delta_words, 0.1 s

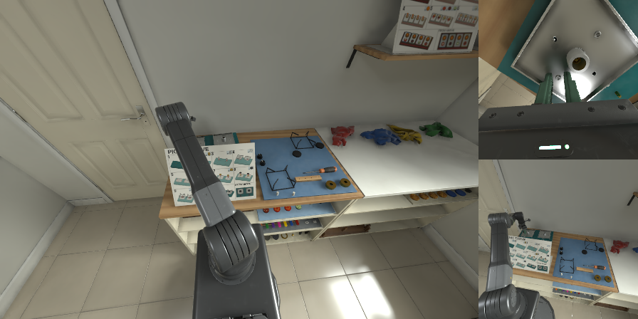R -342 687 810, 0 100 0, 82 0 -57, 18. Base. Head -6 46. Camera 759, 0 72 69, 100 0 0

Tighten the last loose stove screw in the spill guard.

R right 0 ccw 21 close 18 B500500500
